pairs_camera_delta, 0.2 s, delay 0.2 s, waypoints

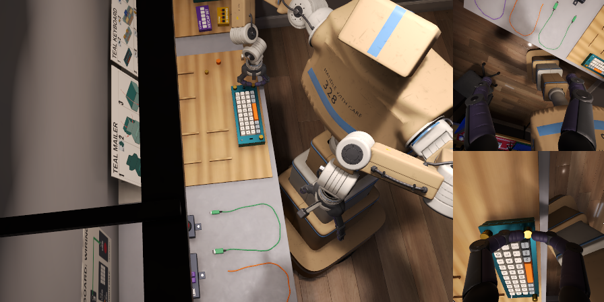R 106 -256 1863, 4 41 91, 100 1 -4, 10, tips 0 -14 130, 0 12 130. L 240 156 1198, 4 42 91, -56 -74 37, 126, tips 0 75 146, 0 -74 147. Base. Camera 1633, -3 -42 -91

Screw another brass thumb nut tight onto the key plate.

R: position x=+0 y=+0 z=+0 rotation rx=+2.3 ry=+23.0 rz=+50.7 grip=-10 thumb thumb_x=+0 thumb_y=+11 thumb_z=-7 index index_x=+0 index_y=-17 index_z=-11 | L: position x=+0 y=+0 z=+0 rotation rx=+0.0 ry=-0.1 rz=+0.0 | base forward=+0 left=+0 turn_left=+0.0
